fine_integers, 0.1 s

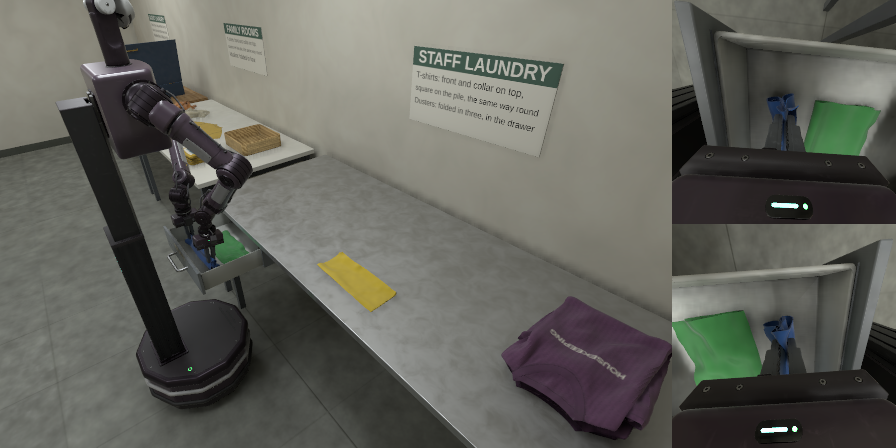R 146 -128 734, -10 1 -99, -99 -3 10, 10. L 139 102 735, 0 0 -100, 100 2 0, 6. Base. Camera -159 -1478 1693, 49 69 -54, 80 -59 -4
14597,-12814,73384,21988,-21450,-1196,1022,13913,10212,73476,22025,22381,-49,583,0,0,0

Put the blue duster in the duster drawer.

14429,-12841,73286,21708,-21183,-1682,868,13861,10290,73395,21950,22304,146,627,0,6,1
